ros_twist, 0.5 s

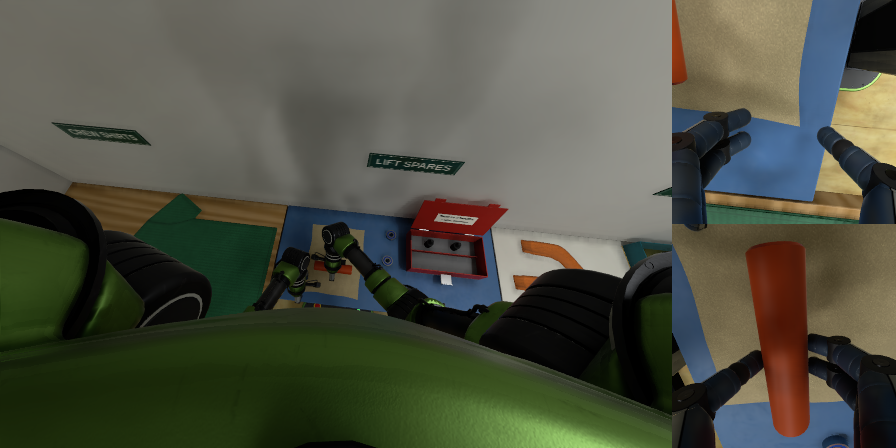R 288 37 68, 0 0 -100, 100 -3 0, 33, tips 0 -24 144, 12 26 146, -12 26 146. L 200 161 52, 5 0 -100, -100 3 -5, 59, tips 0 39 146, 12 -37 146, -12 -37 146. Base. Camera 96 10 1014, 38 4 -92, 10 -100 0

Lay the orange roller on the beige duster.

right_twist: {linear: {x: -0.005, y: -0.002, z: 0.002}, angular: {x: 0.00, y: 0.00, z: 0.00}}
right_gripper: {position: 0.019}
right_thumb: {thumb_x: 0.000, thumb_y: 0.000, thumb_z: 0.000}
right_index: {index_x: 0.000, index_y: 0.000, index_z: 0.000}
right_middle: {middle_x: 0.000, middle_y: 0.000, middle_z: 0.000}
left_twist: {linear: {x: -0.005, y: -0.002, z: 0.002}, angular: {x: 0.00, y: 0.00, z: 0.00}}
left_gripper: {position: 0.059}
left_thumb: {thumb_x: 0.000, thumb_y: 0.000, thumb_z: 0.000}
left_index: {index_x: 0.000, index_y: 0.000, index_z: 0.000}
left_middle: {middle_x: 0.000, middle_y: 0.000, middle_z: 0.000}
cmd_vel: {linear: {x: 0.024, y: 0.015}, angular: {z: -0.031}}
